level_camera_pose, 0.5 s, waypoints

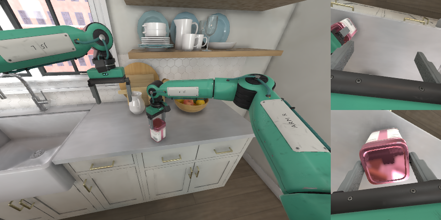R -44 403 496, 0 100 0, -70 0 -72, 81. L -204 201 398, 0 100 0, -99 0 -17, 110. Camera 516, 0 53 85, 100 0 0
R489601374500600500430500428081 L449550350500600500401500483110

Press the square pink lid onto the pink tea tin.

R489600374500600500430500428066 L449550349500600500401500483110
